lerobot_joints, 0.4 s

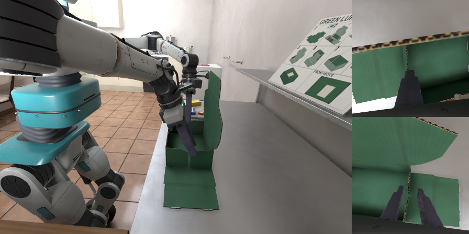R joints 98 39 -109 110 67 -63 80, 524 -131 90, 41 9 -91, 1 -100 -9, 35. L joints 97 34 -108 89 102 -65 53, 517 121 78, 4 -21 -98, 2 -98 21, 0. Torso joints 330. Camera 479 -612 398, -2 92 -39, 100 5 5
{"right_j1.pos": 98.2, "right_j2.pos": 38.5, "right_j3.pos": -109.4, "right_j4.pos": 110.4, "right_j5.pos": 67.3, "right_j6.pos": -62.9, "right_j7.pos": 80.2, "right_grip.pos": 27, "left_j1.pos": 96.6, "left_j2.pos": 33.9, "left_j3.pos": -107.6, "left_j4.pos": 89.0, "left_j5.pos": 101.6, "left_j6.pos": -65.2, "left_j7.pos": 53.1, "left_grip.pos": 0, "t1.pos": 329.9}

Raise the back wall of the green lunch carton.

{"right_j1.pos": 96.7, "right_j2.pos": 32.8, "right_j3.pos": -113.1, "right_j4.pos": 107.4, "right_j5.pos": 66.3, "right_j6.pos": -64.8, "right_j7.pos": 81.4, "right_grip.pos": 20, "left_j1.pos": 96.8, "left_j2.pos": 33.9, "left_j3.pos": -107.5, "left_j4.pos": 89.1, "left_j5.pos": 101.9, "left_j6.pos": -65.6, "left_j7.pos": 53.2, "left_grip.pos": 0, "t1.pos": 325.5}
